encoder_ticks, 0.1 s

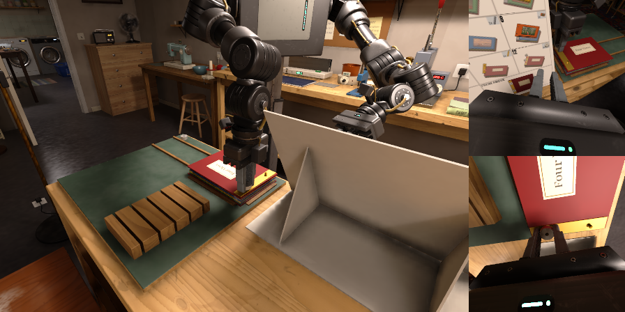R joints 85 14 -115 44 -67 15 84, 664 -268 56, 1 0 -100, -64 77 0, 24. L joints 56 5 -41 52 -59 -3 -162, 665 -67 135, 20 -86 -48, -98 -14 -15, 15. Torso joints 834. Base. Camera 1156 -391 413, -86 17 -48, 19 98 0
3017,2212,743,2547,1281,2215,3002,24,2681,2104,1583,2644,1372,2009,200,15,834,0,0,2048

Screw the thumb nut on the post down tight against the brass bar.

2997,2216,813,2522,1245,2167,3187,15,2681,2104,1583,2643,1372,2009,200,15,834,0,0,2048
